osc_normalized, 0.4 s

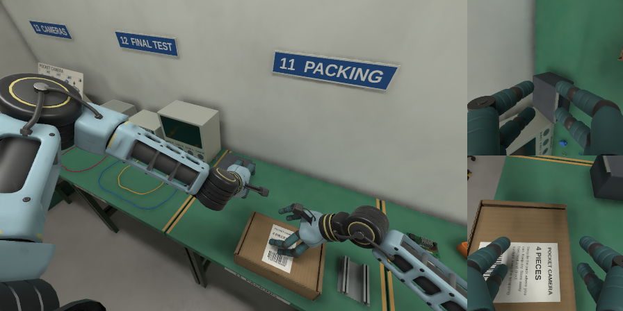R 435 -19 102, 14 66 -74, 99 -10 10, 79, tips 18 -48 131, 19 47 131, -19 48 132, -19 -55 130. L 526 121 179, 76 -7 -64, -64 6 -77, 24, tips 19 20 131, 19 -20 131, -19 -20 131, -19 20 131. Base. Camera 133 28 634, 70 24 -67, 32 -95 0

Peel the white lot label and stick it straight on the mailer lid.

[-0.137, -0.010, 0.102, 0.000, 0.000, 0.000, -0.42, 0.000, 0.000, 0.000, 0.000, 0.000, 0.000, 0.000, 0.000, 0.000, 0.000, 0.031, 0.003, 0.003, -0.002, -0.001, 0.000, 0.000, 0.000, 0.58, 0.000, 0.000, 0.000, 0.000, 0.000, 0.000, 0.000, 0.000, 0.000, 0.000, 0.000, 0.000, 0.000, 0.000, 0.000]
